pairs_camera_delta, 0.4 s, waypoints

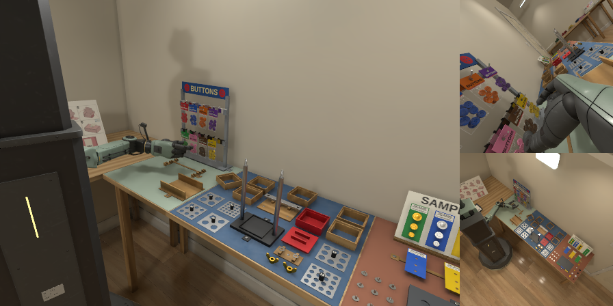R -217 -39 1259, 75 -8 66, 65 30 -70, 43, tips 19 13 145, 19 98 146, 8 52 89, -13 48 80. Base. Camera 552, 4 -93 -36

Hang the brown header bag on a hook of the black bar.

position x=-21 y=+0 z=+6 rotation rx=-0.4 ry=+2.9 rz=+1.6 grip=+3 thumb thumb_x=+1 thumb_y=-2 thumb_z=+2 index index_x=+0 index_y=+3 index_z=+3 middle middle_x=+0 middle_y=+0 middle_z=+0 ring ring_x=+0 ring_y=+0 ring_z=+0 | base forward=+0 left=+0 turn_left=+0.0
